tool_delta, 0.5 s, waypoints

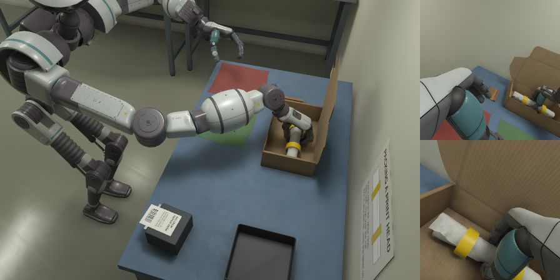R 343 1054 975, 6 100 1, 96 -5 -29, 31, tips 20 28 154, 29 80 155, 6 80 155. L 77 887 1310, 24 64 -73, -95 -1 -32, 83, tips 21 -6 153, 30 -110 155, 5 -110 155. Base. Camera 1939, 0 74 68, 100 0 0

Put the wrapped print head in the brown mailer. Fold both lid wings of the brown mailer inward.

R500499502500500500485t503525494i500484495m500491496 L500500500500500500501t500500500i500501500m500500500 B500500500
